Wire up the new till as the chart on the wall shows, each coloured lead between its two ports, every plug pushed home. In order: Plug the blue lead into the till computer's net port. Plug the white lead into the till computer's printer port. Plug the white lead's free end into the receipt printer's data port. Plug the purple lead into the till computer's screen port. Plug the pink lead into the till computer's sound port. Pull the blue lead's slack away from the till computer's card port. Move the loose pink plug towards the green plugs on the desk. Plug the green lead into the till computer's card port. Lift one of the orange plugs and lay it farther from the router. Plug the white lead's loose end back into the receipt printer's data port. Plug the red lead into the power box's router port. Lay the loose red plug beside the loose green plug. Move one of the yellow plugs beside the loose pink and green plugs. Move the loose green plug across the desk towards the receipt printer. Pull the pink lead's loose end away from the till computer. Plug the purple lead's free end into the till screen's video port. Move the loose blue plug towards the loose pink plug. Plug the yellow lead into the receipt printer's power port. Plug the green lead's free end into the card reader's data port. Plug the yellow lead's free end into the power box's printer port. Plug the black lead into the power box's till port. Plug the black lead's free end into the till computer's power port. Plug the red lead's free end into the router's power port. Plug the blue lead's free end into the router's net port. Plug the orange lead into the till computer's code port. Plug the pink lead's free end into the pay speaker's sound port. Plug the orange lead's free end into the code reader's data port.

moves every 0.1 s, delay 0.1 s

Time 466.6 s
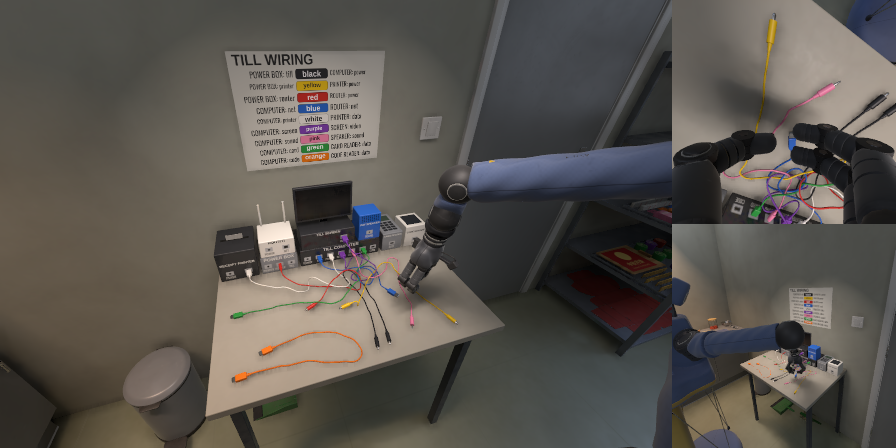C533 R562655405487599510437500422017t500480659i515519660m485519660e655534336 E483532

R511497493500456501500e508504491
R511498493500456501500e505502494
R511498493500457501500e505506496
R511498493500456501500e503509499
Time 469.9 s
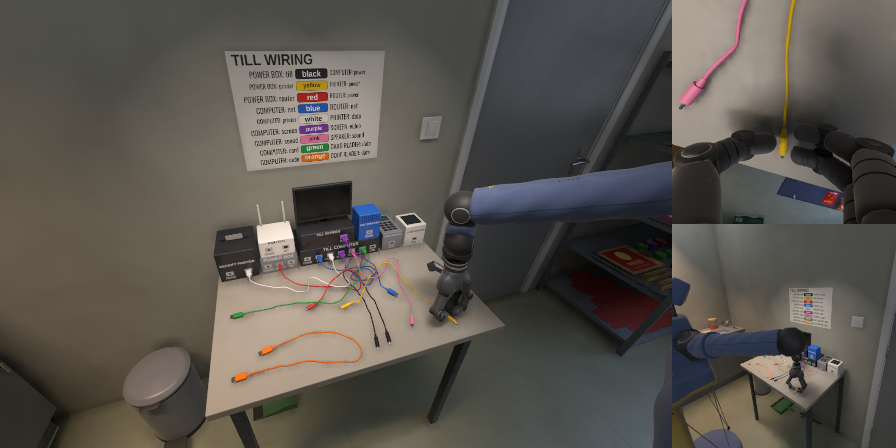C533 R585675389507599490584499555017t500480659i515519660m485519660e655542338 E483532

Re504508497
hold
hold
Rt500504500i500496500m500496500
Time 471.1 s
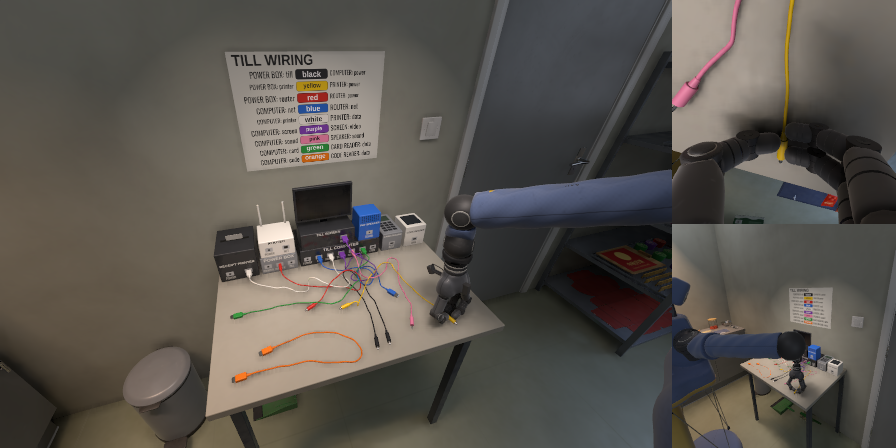C533 R585676389507599491584499555005t500484659i515509661m485512660e656544338 E483532

Rt500501499i500499499m500499500
Rt500504498i500499499m500498499
Rt500505498m500497499
Rm500497499
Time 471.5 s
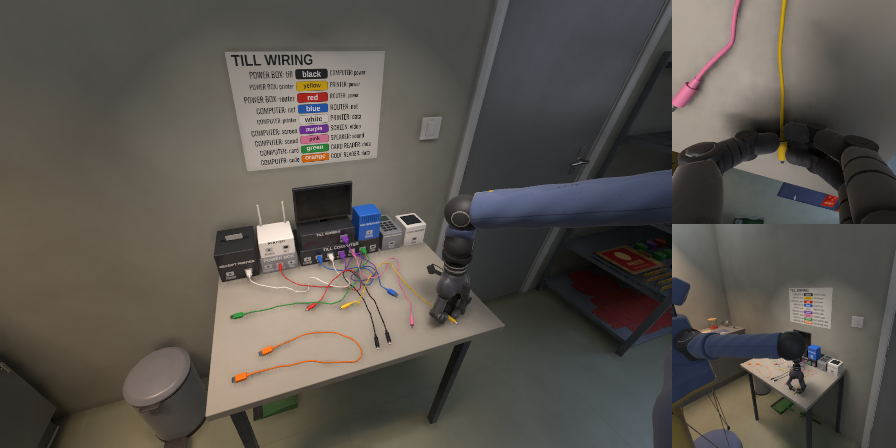C533 R585676389507599490584499555004t500484659i515508660m485513660e656544338 E483532

hold
hold
R499496499i500497498
R499492499
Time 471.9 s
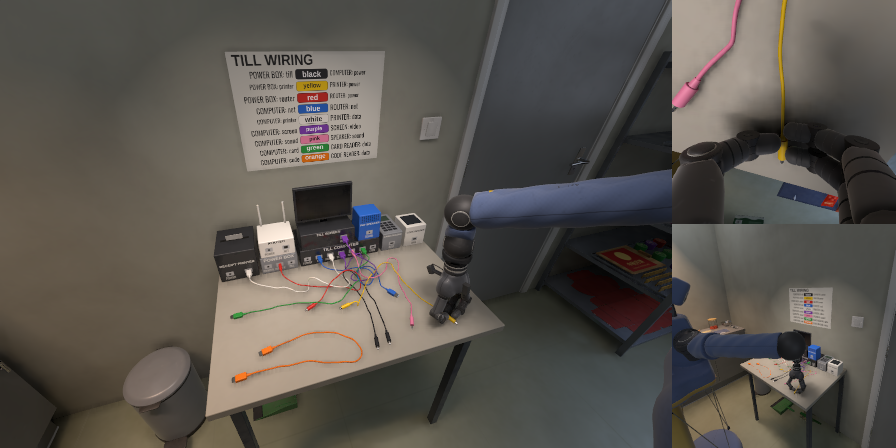C533 R585675389507599491584499555003t500485658i515509661m485512660e656544338 E483532

R500485501500504500500
R501478505501509500500t500504498i500496498m500496498
R502469511502518501500
R503462517502527501500t500505498i500495498
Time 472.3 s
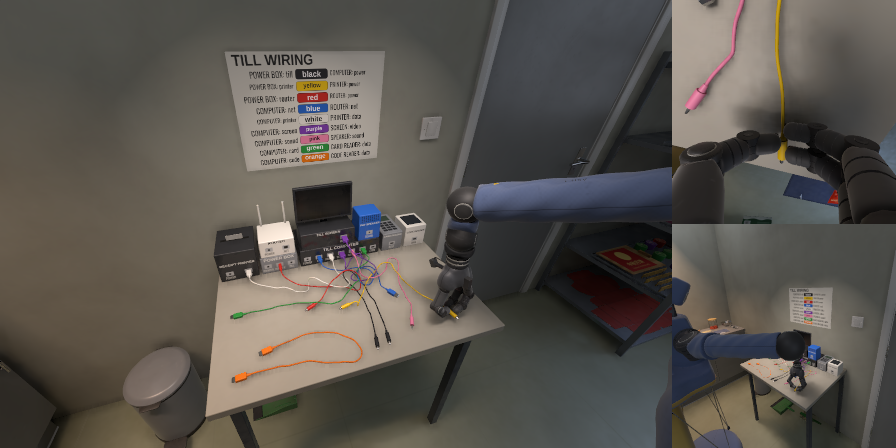C533 R586667392505600491590499543003t500485659i515509660m485512660e659542335 E483532

R505459521502535501500t500506497m500495497e506492491
R505458526502541500500i500495497e502490495
R505461525501544499500t500507496i500494496m500494497e500491498
R504465524501544499500
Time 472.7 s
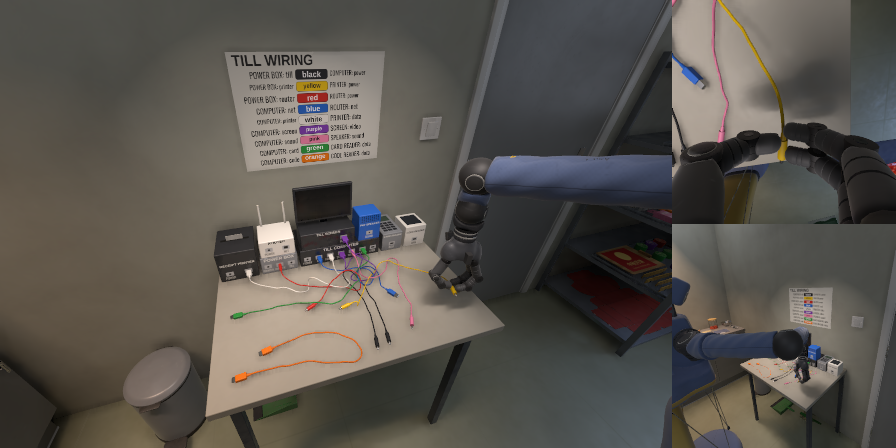C533 R588650402499600493599500487002t500485659i515508660m485512660e660539332 E483532

R504467522500544499500
R505469521500544499500
R505469522500544499500t500509495i500493496m500493496e497493502
R505470522500544500500e496490502
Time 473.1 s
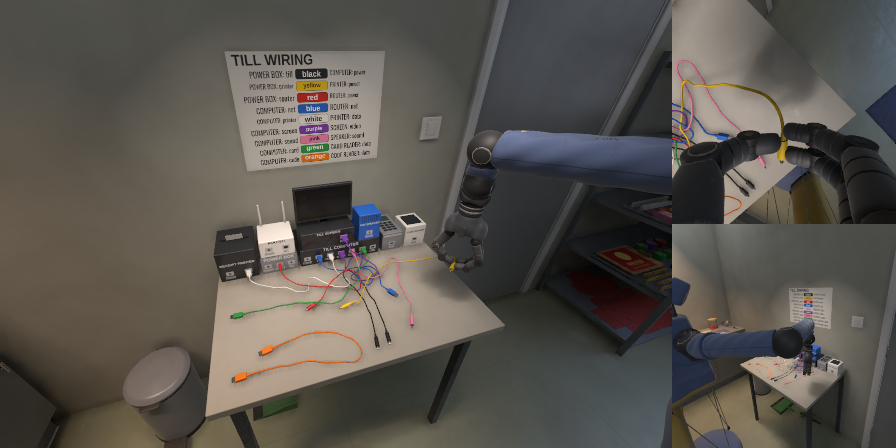C533 R590637412495600495571500430002t500485659i515508660m485512660e660536332 E483532

R505471522500544500500e496490502
R505474522500544500500t500510495i500492496m500491496e497493502
R505479521500544502500e498498502
R507483522500544503500t500511493i500491495m500490495e500500500
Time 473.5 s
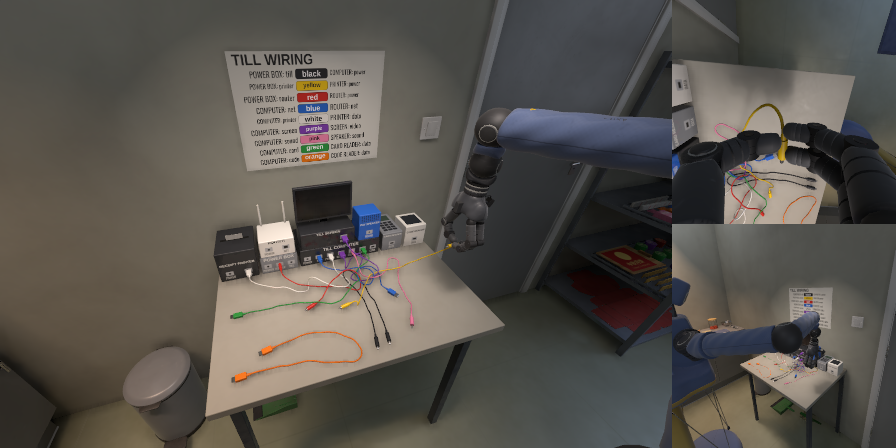C533 R593627422491600499514500401002t500486659i515508660m485512661e659533332 E483532

R508486521500544503500
R508486522501544504500t500512492i500490494m500489494
R507487521502544504500
R508487521503544503500e504504496
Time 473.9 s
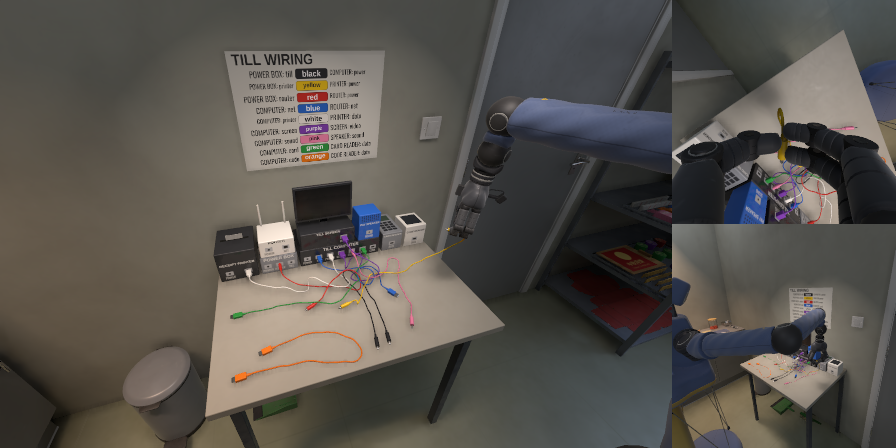C533 R596622431486599507451499413002t500486659i515508660m485512661e660535331 E483532

R508487521504544503500t500514492i500489494m500488494e504501495
R510487521505544503500
R513489520506543503500t500514491i500488493m500487493
R517490521507544502500t500515490i500487492
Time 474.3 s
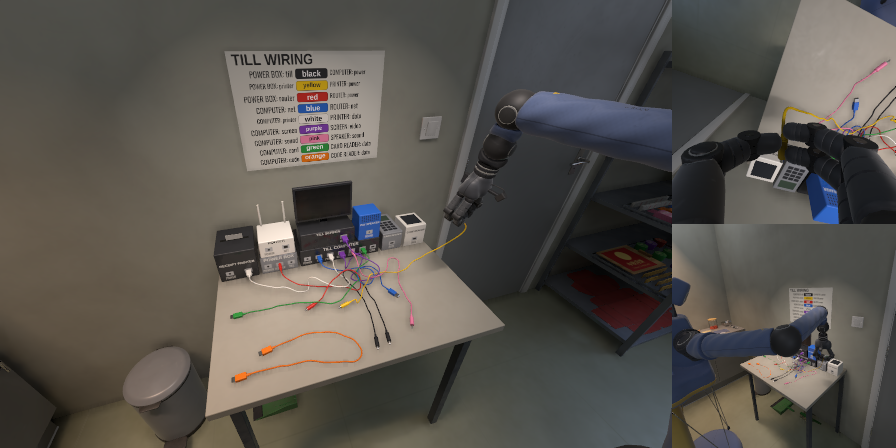C533 R601617441490597520409499459002t500486659i515508661m485512661e661535329 E483532

R519490521508544501500e501501499
R519490521509543500500e496498505
R521487520509540498500e492495509
R524484520508538497500e488492513
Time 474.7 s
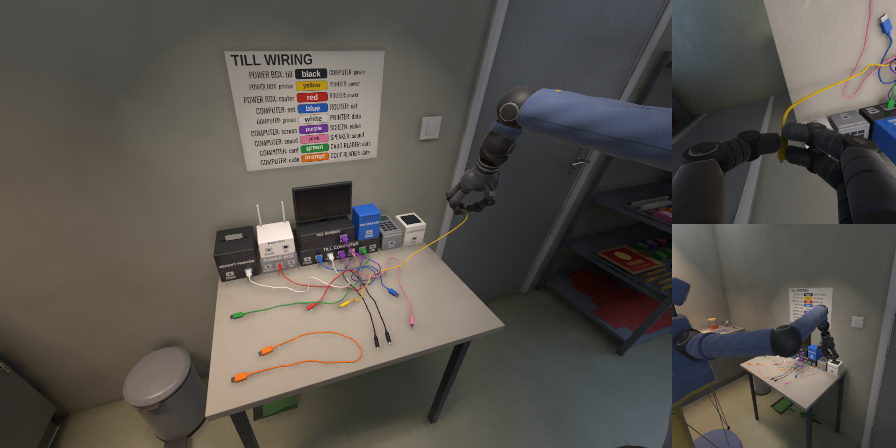C533 R611614451506594533402500520002t500486659i515508661m485512661e660534331 E483532

R530478520508534496500e486489514
R533475519507529496500e485479511
R533476515506523496500e486478509
R528476512505517495500
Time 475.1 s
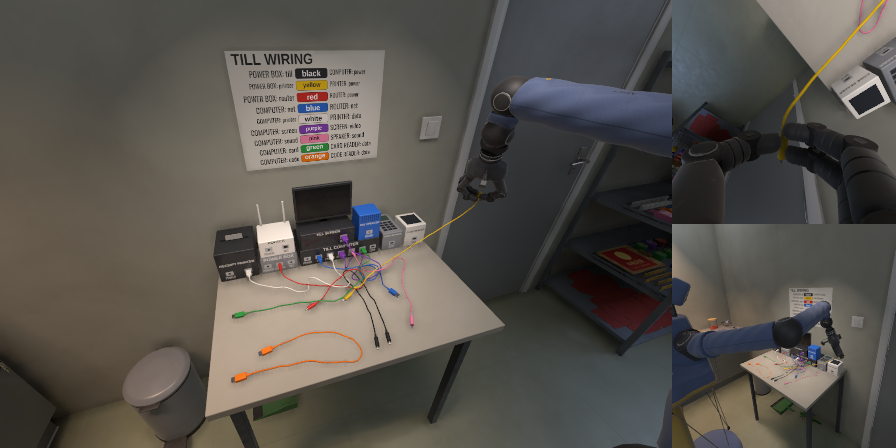C533 R625605459524591535420499560002t500486659i515508661m485512661e655527335 E483532

R520483508503512496500
R511490504502507497500
R505495501
hold
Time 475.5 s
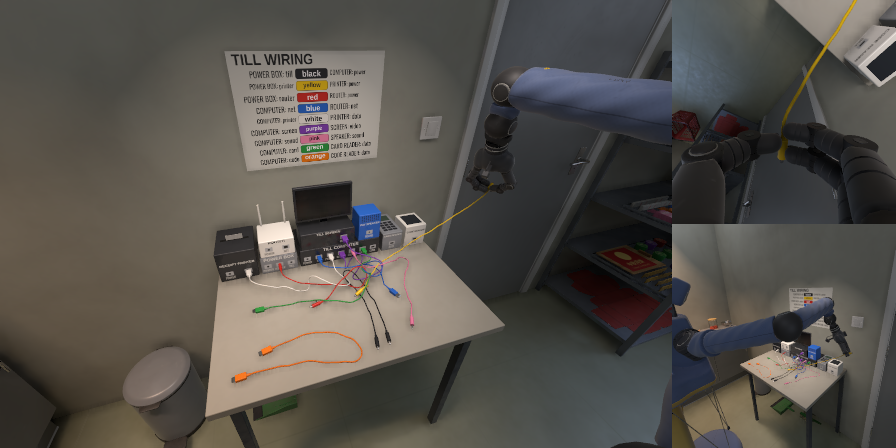C533 R631601462532588534427500569002t500486659i515508661m485512661e652524337 E483532

hold
hold
hold
hold
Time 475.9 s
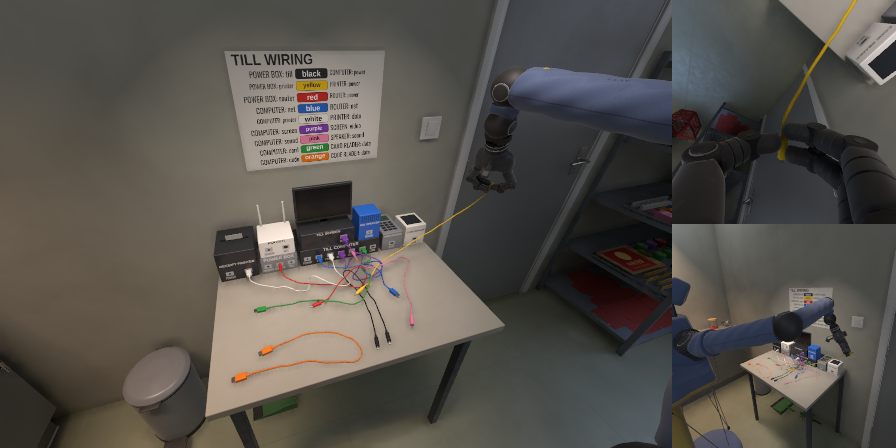C533 R631600462532588534427500569002t500486659i515508661m485512661e652524337 E483532

hold
hold
hold
hold
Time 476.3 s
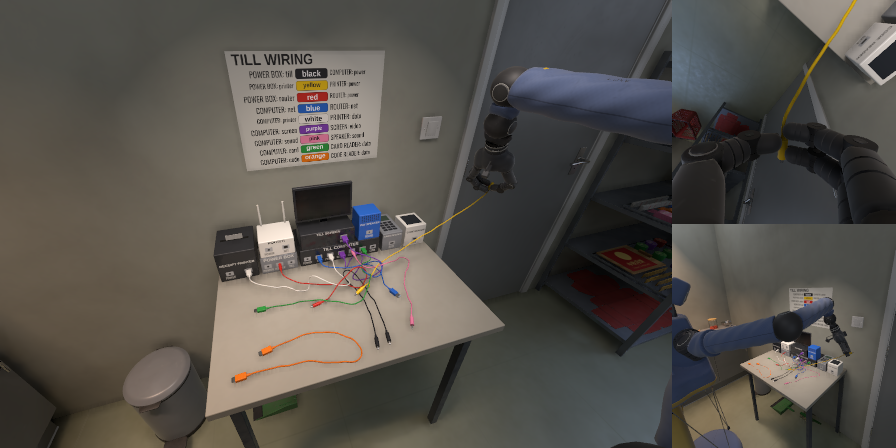C533 R631601462532588534427500569002t500486659i515508661m485512661e652524337 E483532

hold
hold
hold
hold
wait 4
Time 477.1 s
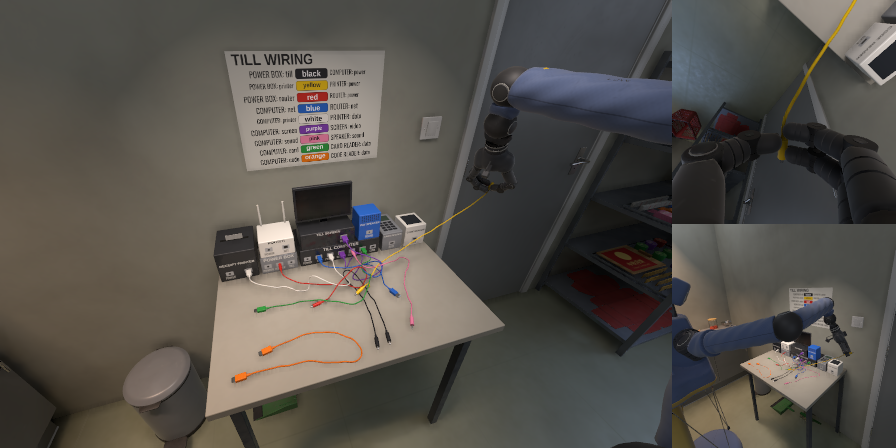C533 R631601462532588534427500569002t500486659i515508661m485512661e652524337 E483532

hold
hold
hold
hold
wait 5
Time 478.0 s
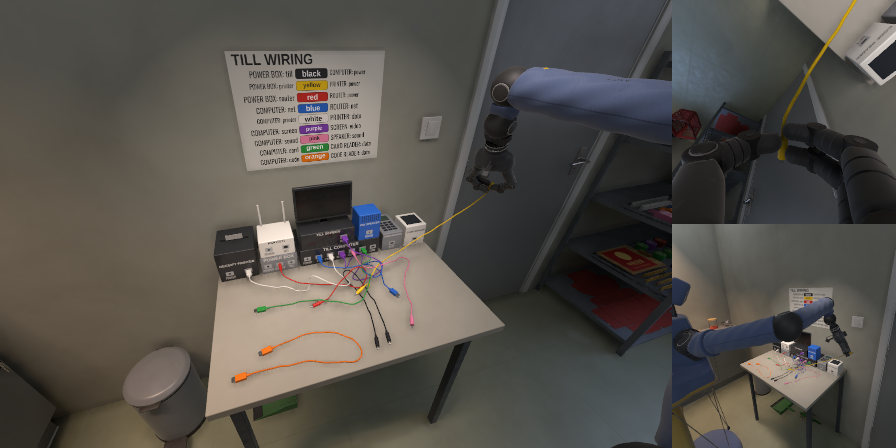C533 R631601462532588534427500569002t500486659i515508661m485512661e652524337 E483532

hold
hold
hold
hold
hold
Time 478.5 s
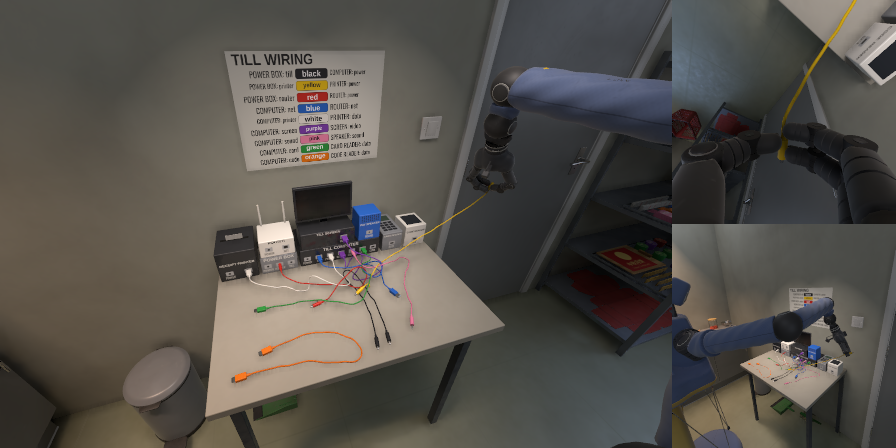C533 R631601462532588534427500569002t500486659i515508661m485512661e652524337 E483532

hold
hold
hold
hold
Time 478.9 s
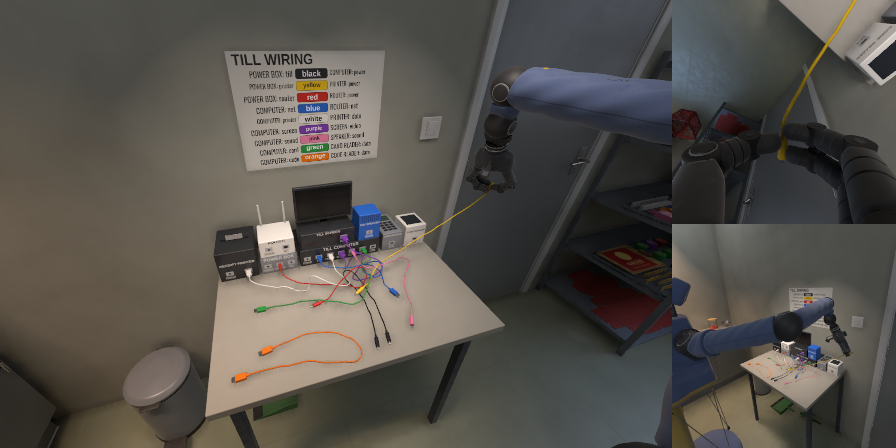C533 R631601462532588534427500569002t500486659i515508661m485512661e652524337 E483532

hold
hold
hold
hold
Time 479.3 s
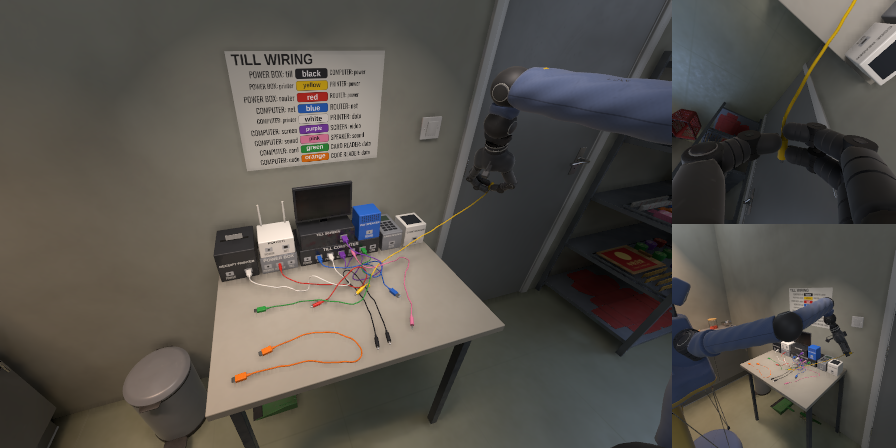C533 R631601462532588534427500569002t500486659i515508661m485512661e652524337 E483532

hold
hold
hold
hold
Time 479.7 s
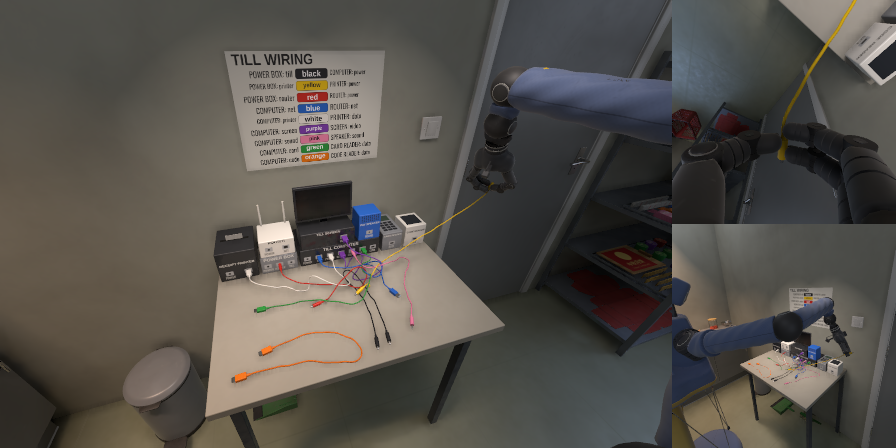C533 R631601462532588534427500569002t500486659i515508661m485512661e652524337 E483532

hold
hold
hold
hold
hold
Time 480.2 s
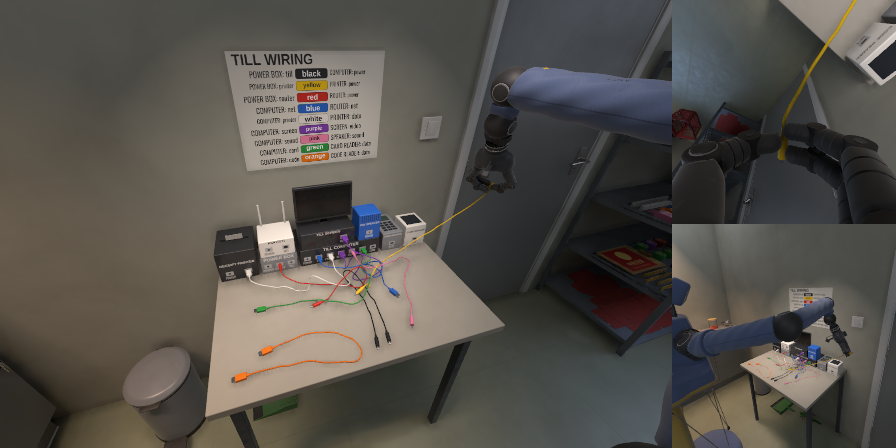C533 R631601462532588534427500569002t500486659i515508661m485512661e652524337 E483532

hold
hold
hold
hold
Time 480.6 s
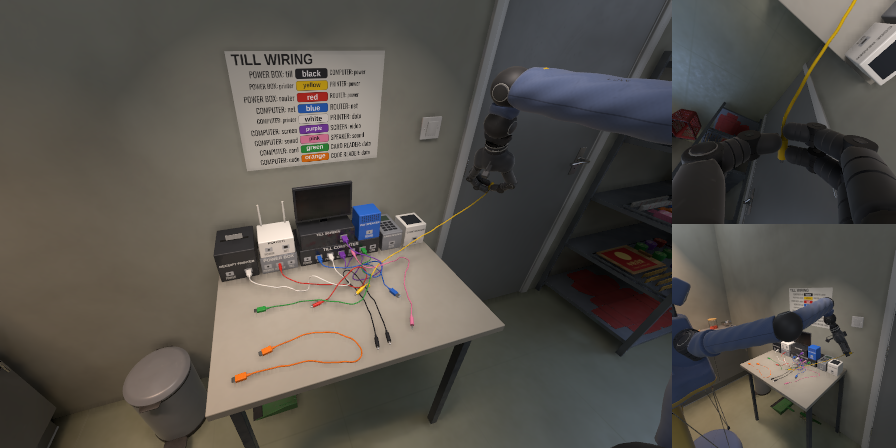C533 R631601462532588534427500569002t500486659i515508661m485512661e652524337 E483532

hold
hold
hold
hold
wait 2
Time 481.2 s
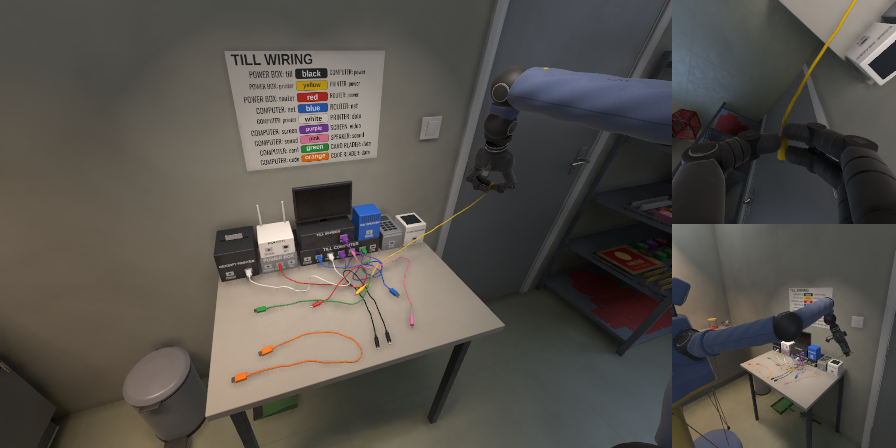C533 R631601462532588534427500569002t500486659i515508661m485512661e652524337 E483532

hold
hold
hold
hold
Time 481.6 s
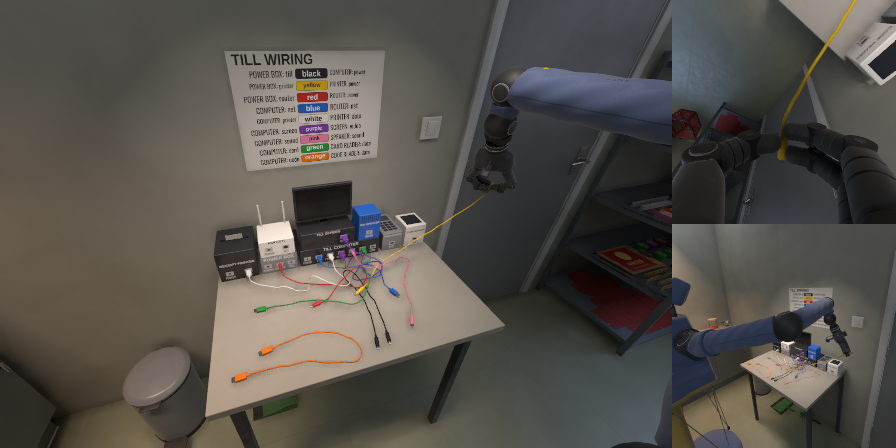C533 R631601462532588534427500569002t500486659i515508661m485512661e652524337 E483532

hold
hold
hold
hold
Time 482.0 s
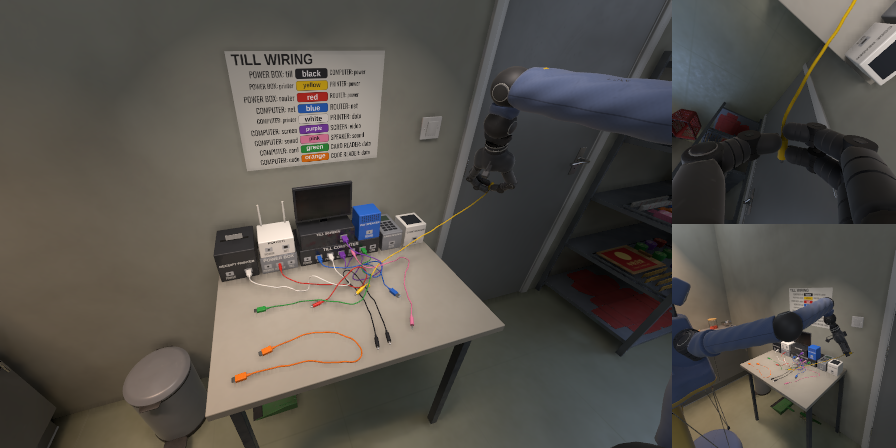C533 R631601462532588534427500569002t500486659i515508661m485512661e652524337 E483532

hold
hold
hold
hold
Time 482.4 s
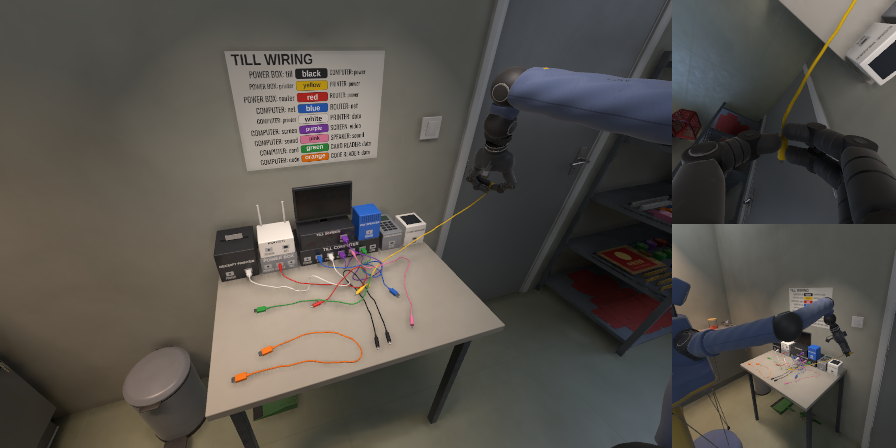C533 R631601462532588534427500569002t500486659i515508661m485512661e652524337 E483532

hold
hold
hold
hold
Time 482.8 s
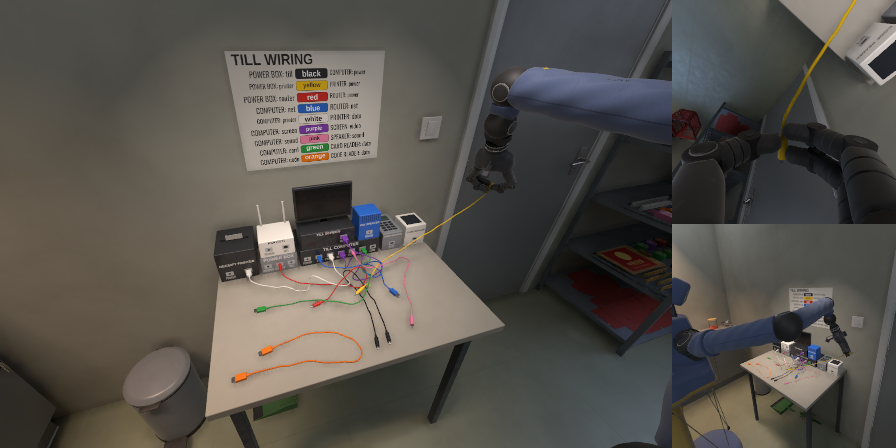C533 R631601462532588534427500569002t500486659i515508661m485512661e652524337 E483532

hold
hold
hold
hold
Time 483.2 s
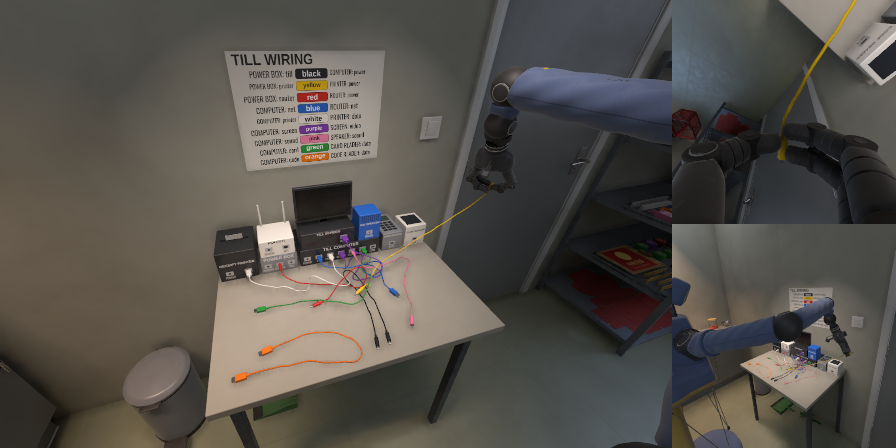C533 R631601462532588534427500569002t500486659i515508661m485512661e652524337 E483532

hold
hold
hold
hold
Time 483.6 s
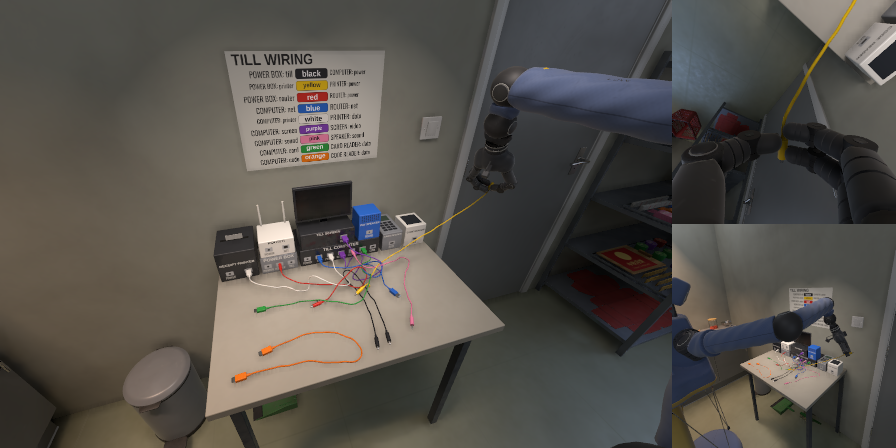C533 R631601462532588534427500569002t500486659i515508661m485512661e652524337 E483532

hold
hold
hold
hold
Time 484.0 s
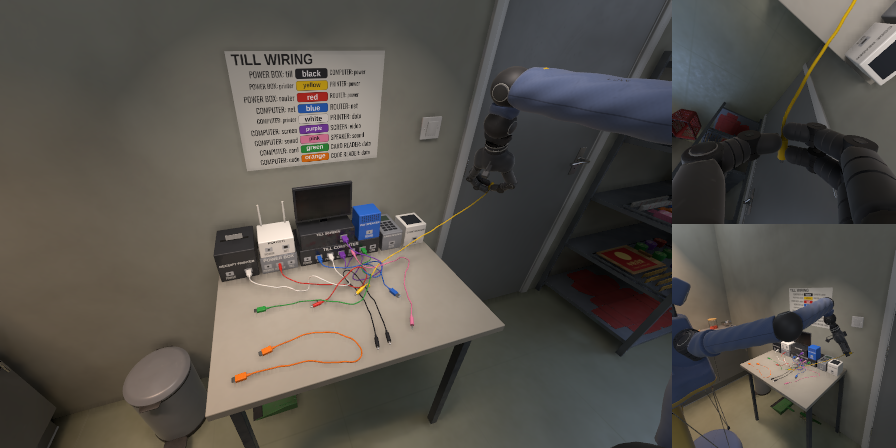C533 R631601462532588534427500569002t500486659i515508661m485512661e652524337 E483532

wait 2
R501496499
R503495499
R504494499
R504494500
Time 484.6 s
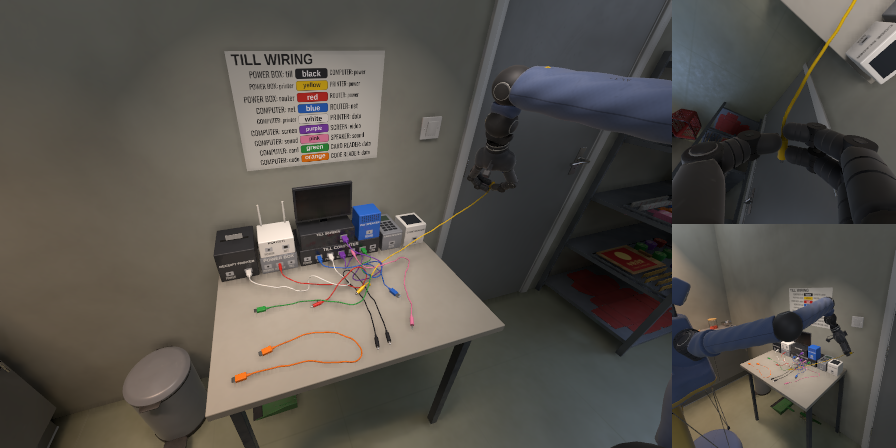C533 R632600462532588534427500569002t500486659i515508661m485512661e652524336 E483532

R503494500
R503494499
R504494499
R504494500e498497501
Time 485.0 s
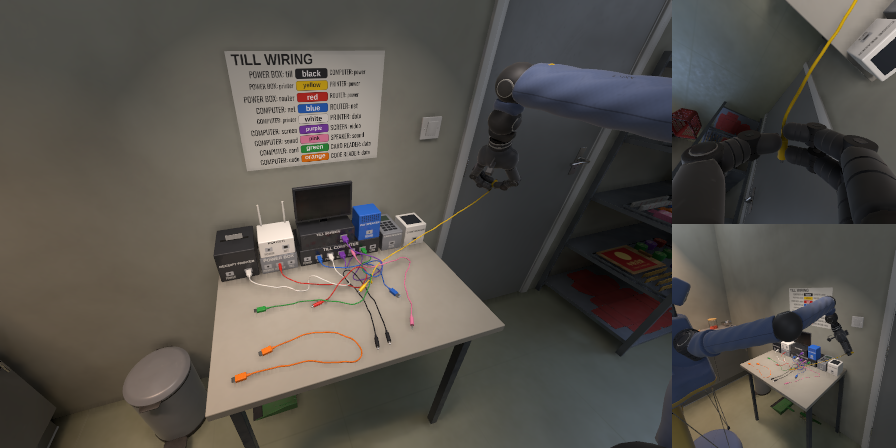C533 R634598462532588534427500569002t500486659i515508661m485512661e653524336 E483532

R504494500
R504493500500500500500
R504494499
R504495499
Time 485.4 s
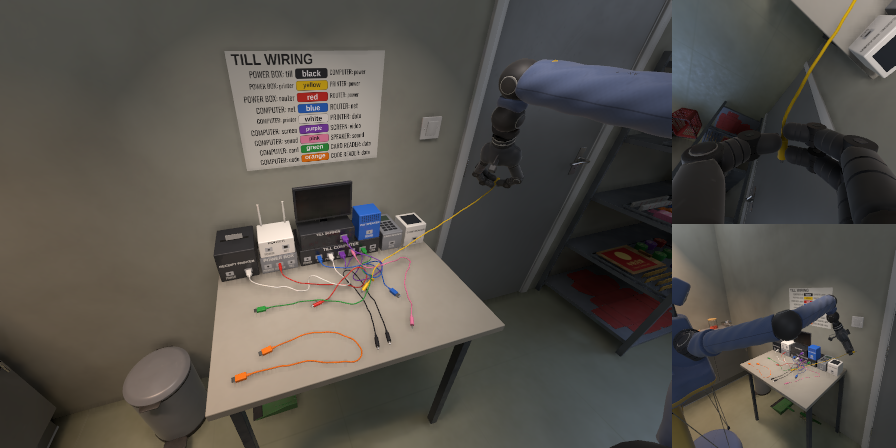C533 R636596463532588534427500569002t500486659i515508661m485512661e652523336 E483532

R503495499
R504494500
R504494500
R503494499
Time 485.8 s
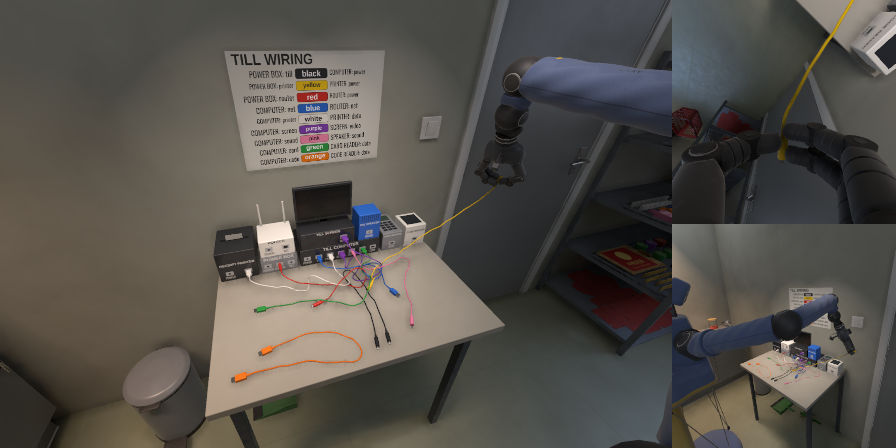C533 R638595463532588534427500569002t500486659i515508661m485512661e653522335 E483532

R503494499
R504494500
R504494500
R504494499e498496501
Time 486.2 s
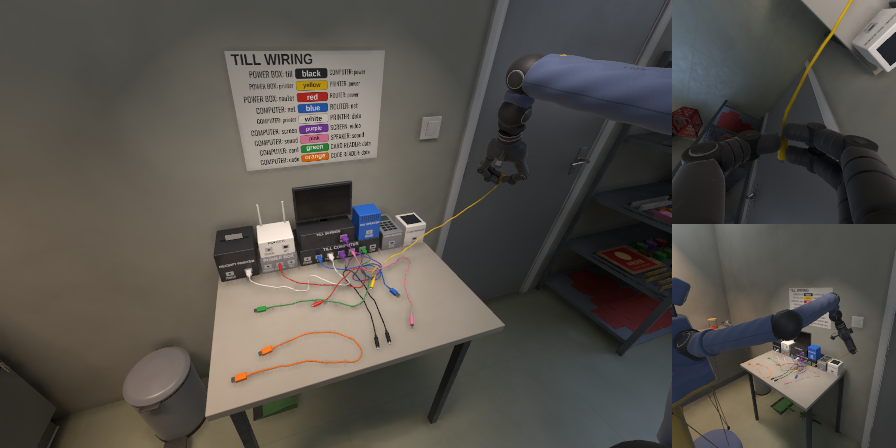C533 R640593464532588534427500569002t500486659i515508661m485512661e653522335 E483532

R503494499e498497501
R503494499
R504495499
R504494500
